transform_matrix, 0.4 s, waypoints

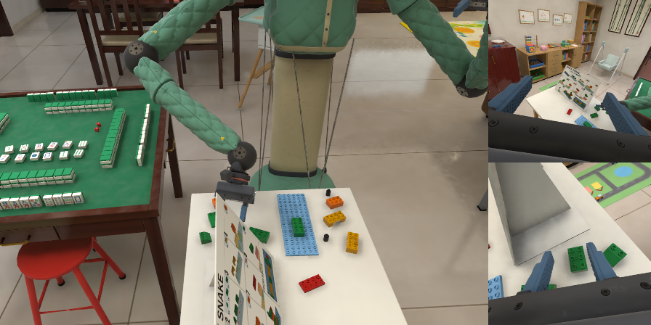R 878 -242 64, 76 -11 -64, -14 -99 0, 52. L 658 345 603, 78 -61 -15, -63 -77 -11, 110. Camera 1581 -135 852, -78 -7 -62, -9 100 0
right matrix: 0.635 -0.144 0.759 0.878 -0.096 -0.990 -0.108 -0.242 0.767 -0.005 -0.642 0.064; gripper: 0.052
left matrix: 0.051 -0.629 0.775 0.658 -0.181 -0.769 -0.613 0.345 0.982 -0.110 -0.153 0.603; gripper: 0.110

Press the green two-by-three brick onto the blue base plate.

right matrix: 0.634 -0.147 0.759 0.880 -0.096 -0.989 -0.111 -0.251 0.767 -0.003 -0.641 0.052
left matrix: 0.050 -0.629 0.776 0.658 -0.181 -0.770 -0.612 0.346 0.982 -0.110 -0.152 0.603
